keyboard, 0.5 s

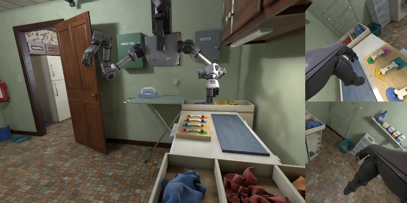R -396 -28 1097, 0 100 0, -25 0 -97, 96, tips 15 -12 123, 26 105 124, 5 106 125, -16 106 122, -40 102 103. L 362 237 1000, -2 100 -1, 30 2 95, 60, tips 15 -9 124, 24 -84 125, 5 -84 125, -11 -40 66, -27 -38 59. Base. Camera 460, -1 22 97, 100 5 0

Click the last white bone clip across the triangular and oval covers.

L> a30 w38 e17 l1
